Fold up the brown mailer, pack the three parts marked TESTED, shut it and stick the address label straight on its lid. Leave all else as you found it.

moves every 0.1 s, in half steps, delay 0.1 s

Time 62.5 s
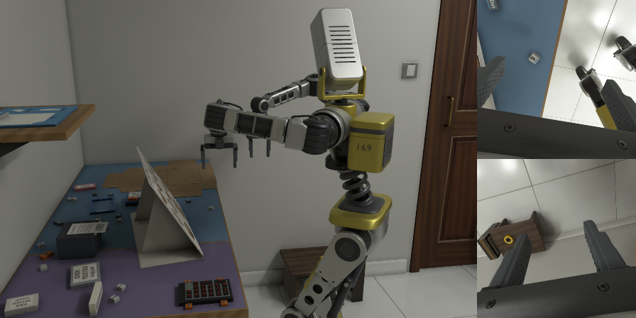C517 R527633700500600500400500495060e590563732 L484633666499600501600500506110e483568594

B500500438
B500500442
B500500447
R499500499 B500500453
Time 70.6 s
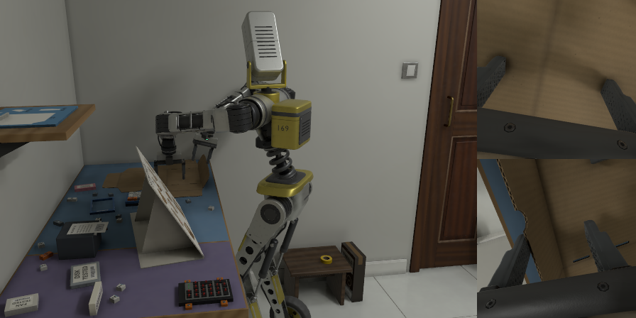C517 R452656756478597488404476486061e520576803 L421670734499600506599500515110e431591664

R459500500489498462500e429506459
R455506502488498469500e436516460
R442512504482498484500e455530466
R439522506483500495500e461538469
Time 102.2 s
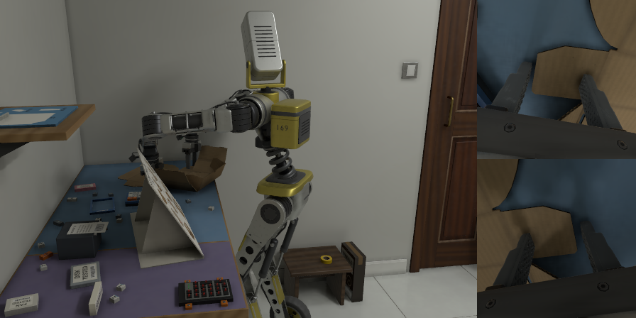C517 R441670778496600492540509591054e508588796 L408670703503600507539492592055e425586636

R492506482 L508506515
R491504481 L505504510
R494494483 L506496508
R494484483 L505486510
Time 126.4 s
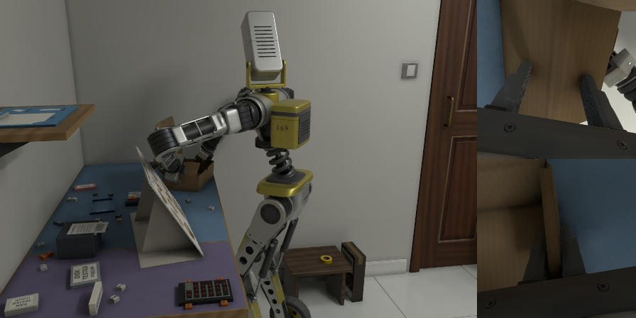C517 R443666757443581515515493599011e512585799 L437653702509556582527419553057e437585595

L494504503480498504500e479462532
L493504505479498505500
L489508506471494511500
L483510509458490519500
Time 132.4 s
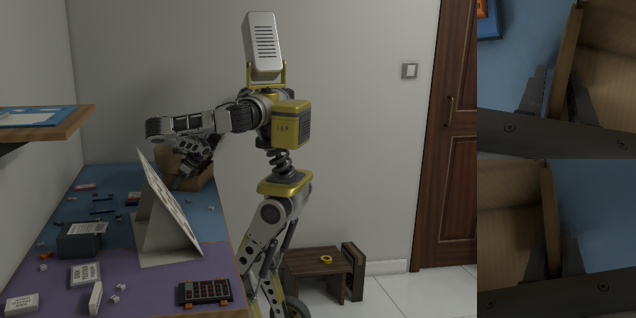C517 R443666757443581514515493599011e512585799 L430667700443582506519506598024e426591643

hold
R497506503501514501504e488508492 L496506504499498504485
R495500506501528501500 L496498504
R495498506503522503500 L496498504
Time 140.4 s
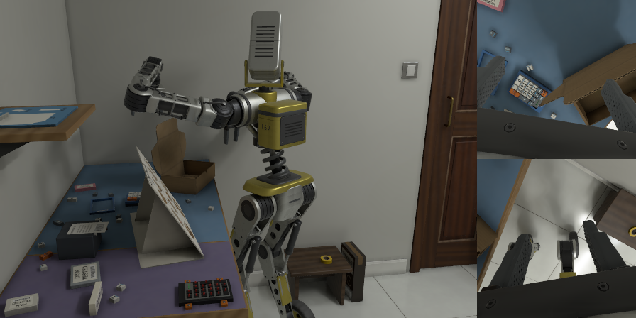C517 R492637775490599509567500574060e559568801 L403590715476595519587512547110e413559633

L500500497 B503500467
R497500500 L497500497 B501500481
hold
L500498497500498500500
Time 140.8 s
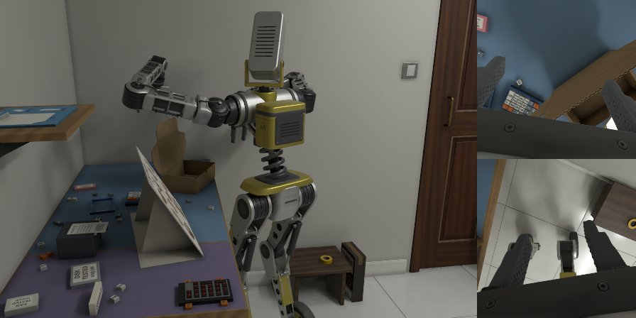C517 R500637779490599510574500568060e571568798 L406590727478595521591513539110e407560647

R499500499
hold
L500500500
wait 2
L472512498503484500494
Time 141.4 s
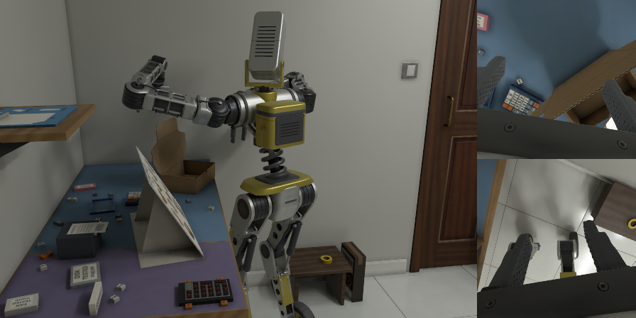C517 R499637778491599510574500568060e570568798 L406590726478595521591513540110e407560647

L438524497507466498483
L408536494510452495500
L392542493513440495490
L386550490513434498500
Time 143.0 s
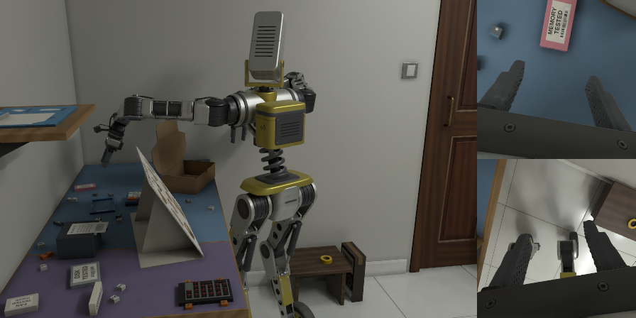C517 R499637778491599510574500568060e570568798 L350646716459590485466500594070e403574663

hold
hold
hold
L477506490
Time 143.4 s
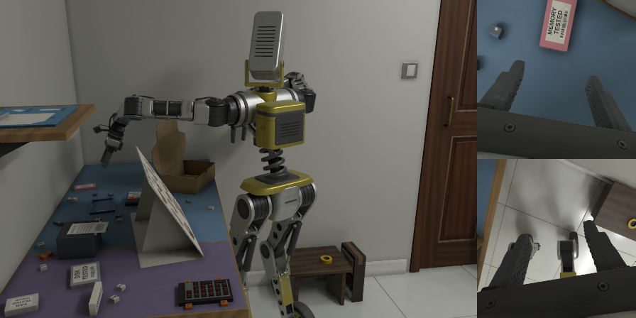C517 R499637778491599510574500568060e570568798 L350646716459590485466500594070e403574663

L453510481
L438514475500498500500
L434516474
L440524477
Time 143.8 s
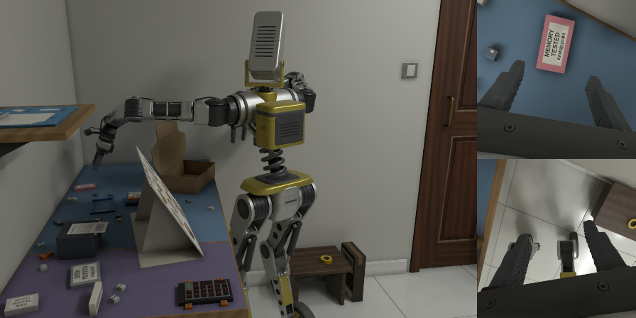C517 R499637778490599510574500568060e570568798 L339649712459590485465500594070e403576665

L450536481
L471552490
L491562495
L500558500
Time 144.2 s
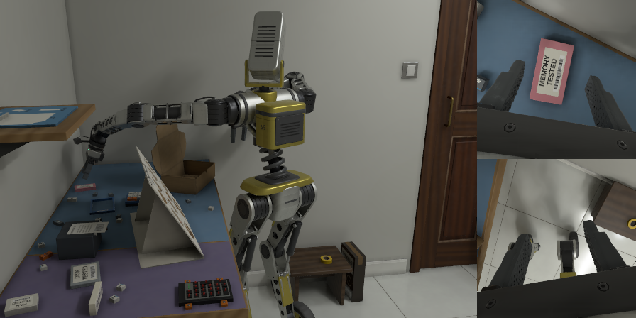C517 R499637778490599510574500568060e570568798 L331660708459590485465500594070e404585672

L501550501
L500538500
L500528500500500500475
L500514500
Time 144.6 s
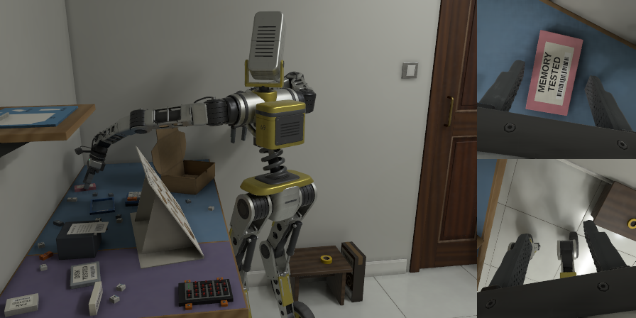C517 R499637778490599510574500568060e570568798 L331668708459590485465500594070e405589675

hold
L500502500500500500496
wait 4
L500496500
L500468500e495472487
L500432500e492454473
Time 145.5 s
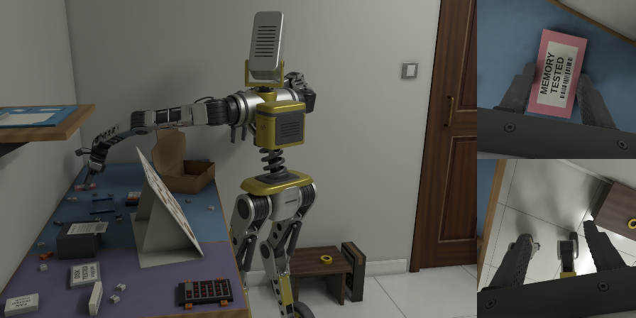C517 R499637778491599510574500568060e570568798 L331669708459590485466500594047e405590676

L503408500e490446469
L506398503
L527396509500504500500
L552398518500508500500
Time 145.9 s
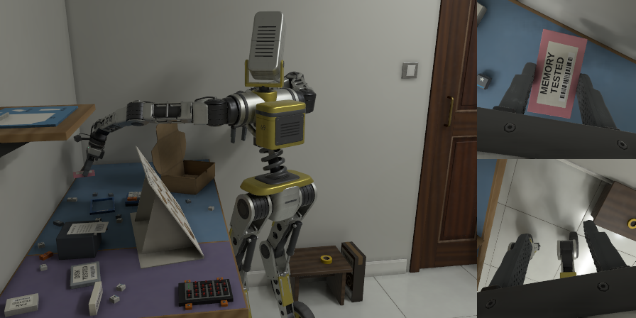C517 R499637778491599510574500568060e570568798 L331651709459590485466500594047e403579669

L577406525501512499500
L593416532500514497500e505464456
L600420533500514497500e506466470
L602420534500514497500
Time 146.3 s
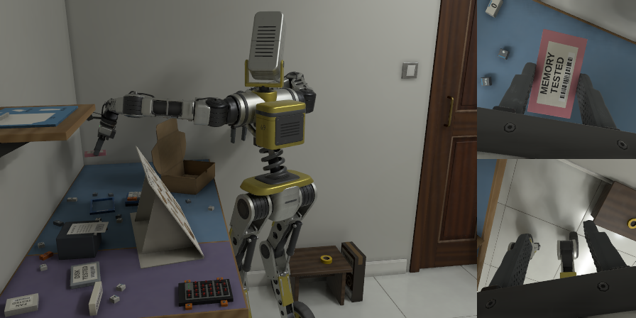C517 R499637778491599510574500568060e570568798 L350627715458590490475500597047e404568655

L603420536500514497500
L603422536500514497500
L603422536498516496500
L603420536498516496500e506462520
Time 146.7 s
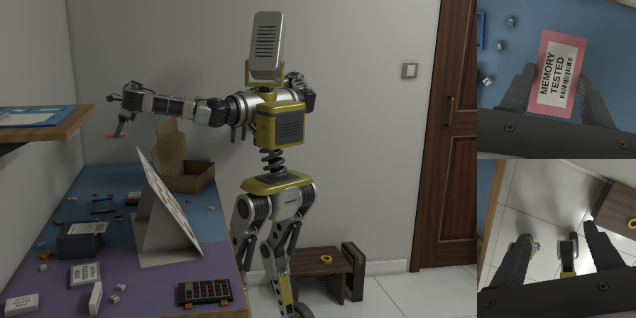C517 R499637778491599510574500568060e570568798 L370612722458591494484499599047e405564654

L605424534500514497500e510454528
L609430533500516497500
L619444528498520496500
L627458522498520493500
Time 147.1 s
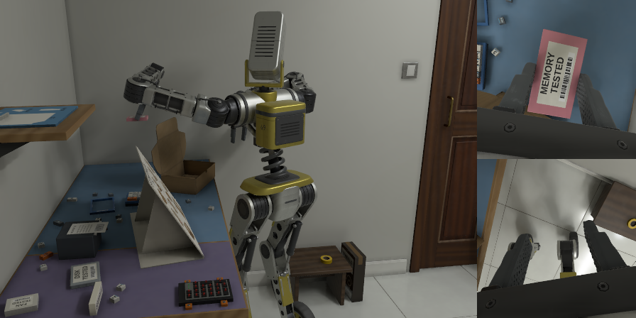C517 R499637778491599510574500568060e570568798 L396593730459591500498500600047e407554660

L632474516498522493500e514464535
L636486512500524492500e517462535
L638492510500524492500
L635500511498524490500
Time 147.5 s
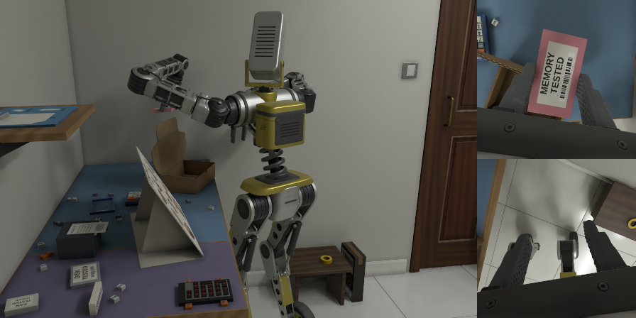C517 R499637778491599510574500568060e570568798 L421588732462593505513500599047e410548666

L619530510497520492500
L594566508498516493500
L554600506500510494500e500518544
L520620505e490536534
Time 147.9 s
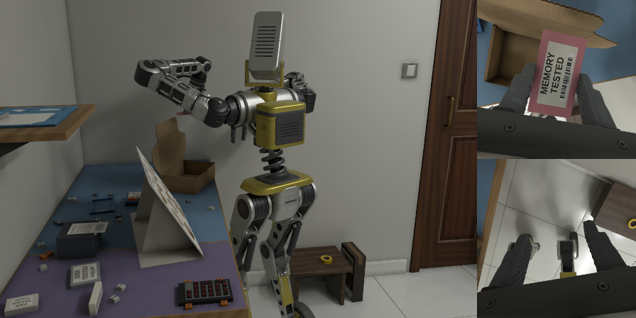C517 R499637778491599510574500568060e570568798 L447597734468594510529500596047e413545679

L506626503e486548533
L501626501e487554534
L501624501e491554536
L501618501
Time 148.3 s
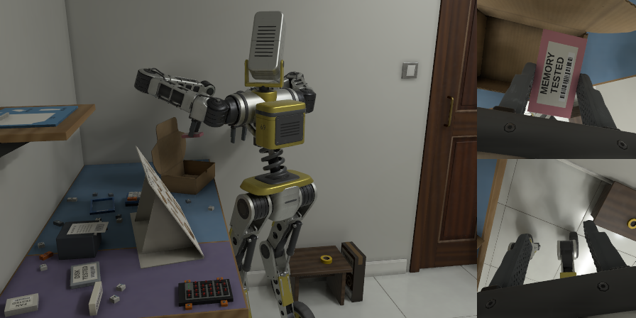C517 R499637778490599510574500568060e570568798 L448625735469595509529500596047e411556687

L501598501
L500574500
L500540500
L500512500
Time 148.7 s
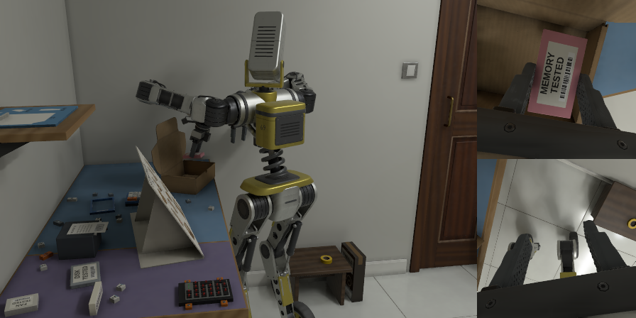C517 R499637778490599510574500568060e570568798 L449645735469595509529500596047e410566692

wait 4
L500498500
hold
hold
hold
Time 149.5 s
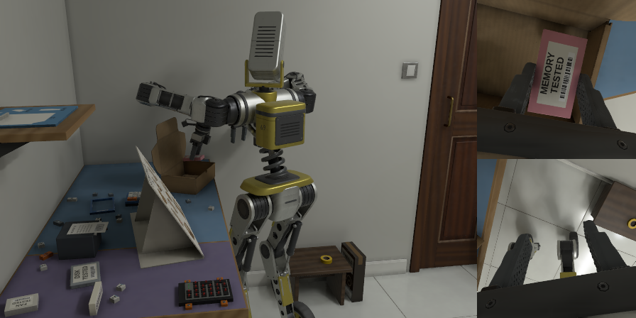C517 R499637778490599510574500568060e570568798 L449645735469595510530500596047e410565692

L506528500
L511558500
L508574500e508540529
L503574500500498500500
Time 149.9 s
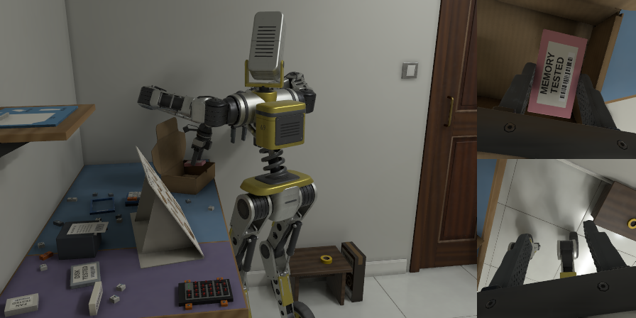C517 R499637778491599510574500568060e570568798 L450653735469595509529500596047e411570695

L503562500
L500546500e502540507
Re500502500 L500534500e498538496
L500526500500500500510e497532494
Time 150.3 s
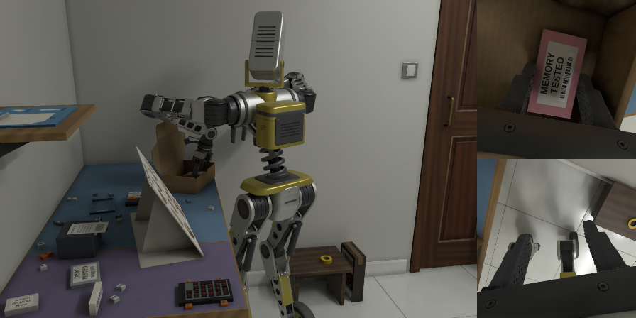C517 R499637778491599510574500568060e570568798 L450666735469595509529500596047e412579699

L500514500500500500509
hold
hold
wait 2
L500494500
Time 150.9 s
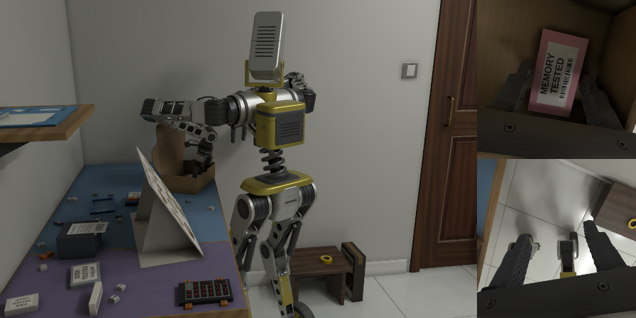C517 R499637778491599510574500568060e571568798 L450668735469595509529500596056e412583699

L500468500
R504500501 L500436500
R530504503499506499500 L500412500
R558508508497512497500 L500398500501500501506e494434480
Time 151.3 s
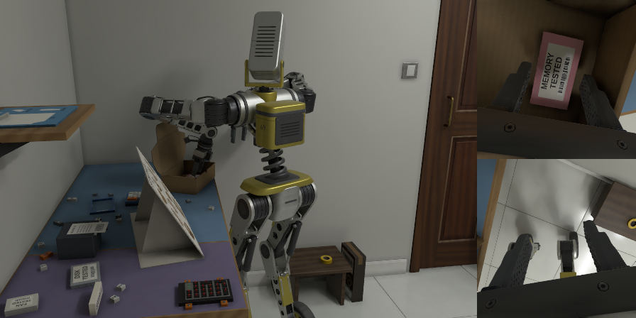C517 R500637778491599510574500568060e571568798 L450661735469595509529500596056e411579697

R575510510494514497500 L503388500502502507500
R582512511494516497500 L504382501503504511516
R584514512496516496500 L506376500505506515500
R582512511494516495500 L504370501506508520526e521420492
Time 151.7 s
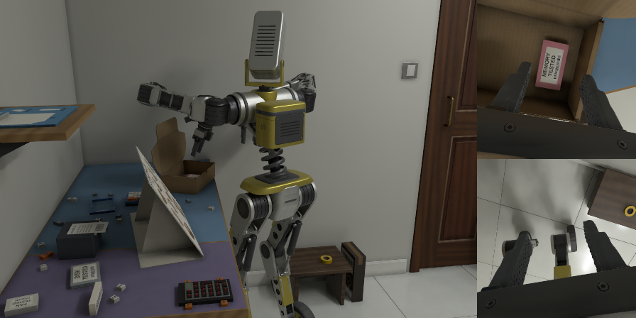C517 R517640781494600507581501558060e591571795 L451633735464592513531499595056e411560693

R582512511493516496500 L498368514510512528500e530414495
R584512512494516497500 L487368529515516536531e534420493
R584512512496516496500 L474374549524522544500e538416483
R582512511494514495500 L461382565529528551507e537424477
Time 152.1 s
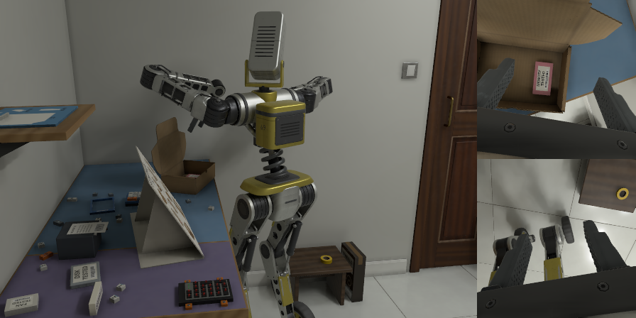C517 R533642783496600504587501549060e606573790 L450608738449583523539498592091e416547691

R573510510496514496500 L459392574532530554500e529446481
R560508509496512496500 L468402579532528554508e522466494
R536504506 L495424588535526554500e535476530
L523446593539522552504e549482565
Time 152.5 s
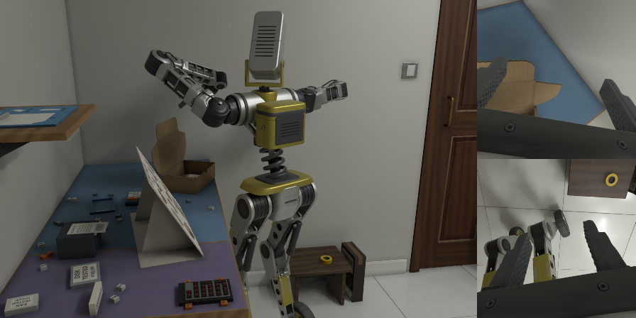C517 R550645785500600500592501539060e622577778 L442581756429544555561499579106e425533690

L538468582535518541500e557492574
L541484562529514530500e551500566
L525494534516508518500
hold
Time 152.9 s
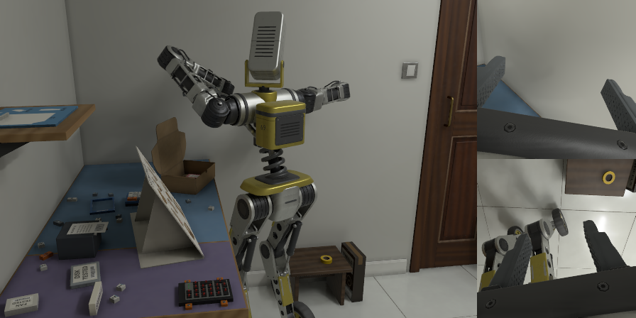C517 R551645786500600500592500539060e622577778 L449575771429510569570500572110e434532702

L500502500500502500500
hold
hold
B500500492
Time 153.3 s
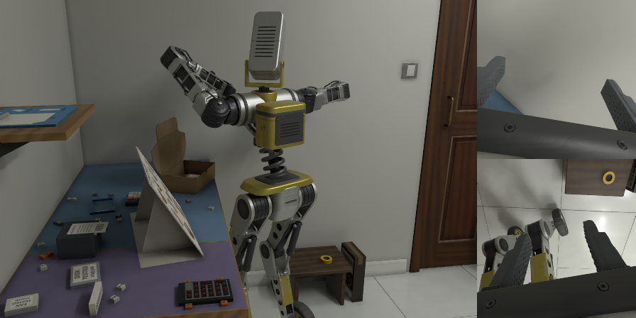C517 R551645786500600500592500539060e622577779 L450575772430507571571500571110e435532703

B500500478
R503502500500502500500 L503500500 B500500462
L504500501 B500500450
B500500440
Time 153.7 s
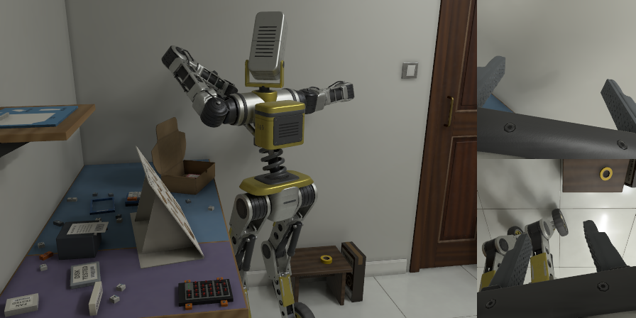C517 R557645784500600500594500533060e628577773 L455575777434507575575500566110e437532709

B500500434
B500500431
L501500501 B500500432
B500500437
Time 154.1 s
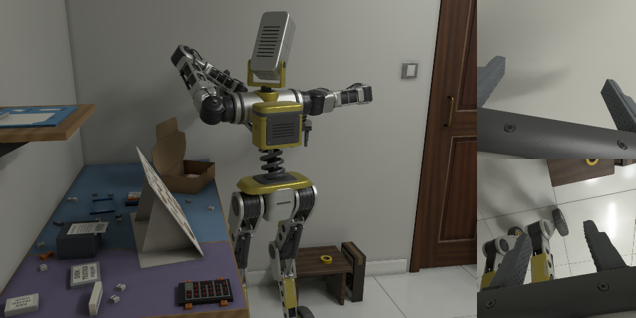C517 R577645777500600500599500514060e643577752 L476575790450507587587500550110e444532727

L500500500 B500500446
B500500458
L497500500 B500500472
L496500499 B500500488
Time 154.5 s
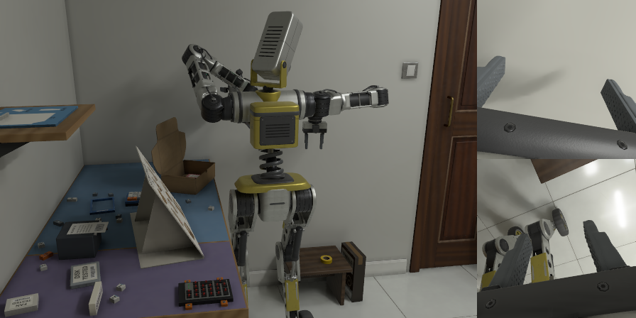C517 R592645768500600500600500497060e653577732 L495575798466507594594500534110e453532742

R499498501 B496500498
B488500501
B478500500
R500500497 B468500500
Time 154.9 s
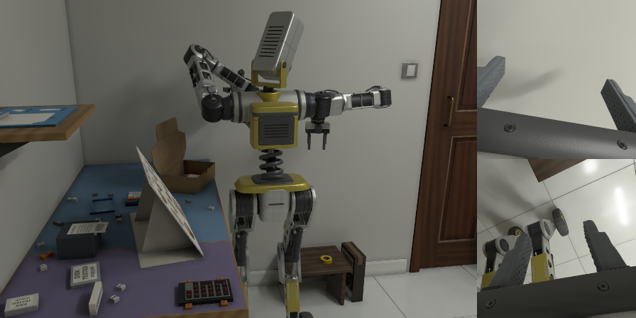C517 R594645765500600500600500494060e654577727 L497575797468507594595500532110e454532741

L500498497 B459500500
B452500500
B446500500
B441500500
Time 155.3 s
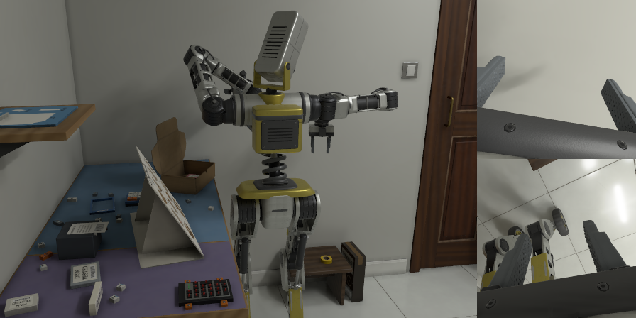C517 R596645745500600500600500494060e657577704 L499575777468507594595500532110e457532718

B436500499
B434500499
B433500500
B434500500
